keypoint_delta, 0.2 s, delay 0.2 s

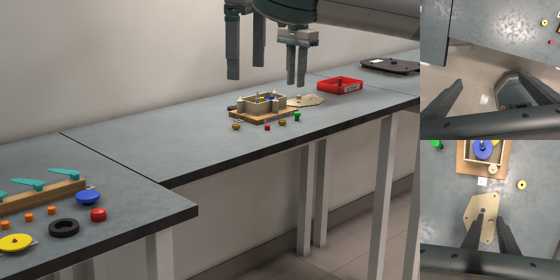R 263 427 1757, 0 100 0, -64 0 77, 30. L 75 262 1217, 0 100 0, 44 0 90, 128. Camera 491, 0 33 94, 100 1 0

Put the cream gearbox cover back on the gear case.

R514525520500499500500499500 L500500500500499501500499501
